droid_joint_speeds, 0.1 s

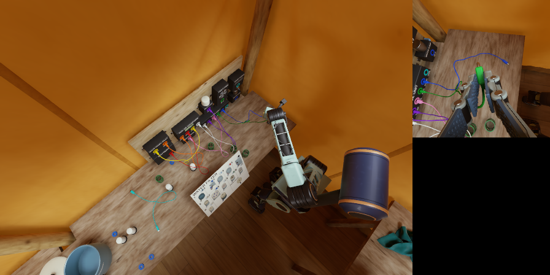R joints -95 48 -120 122 22 58 34, 391 -82 445, 22 -51 -83, -91 -40 0, 12. Torso joints 418. Base. Camera 200 582 1453, 32 -25 -91, -68 -73 -3

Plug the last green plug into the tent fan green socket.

[-0.30, -0.39, 0.15, 0.07, 0.11, -0.56, -0.62, 1.00, 0.000, 0.000, 0.000, 0.00]
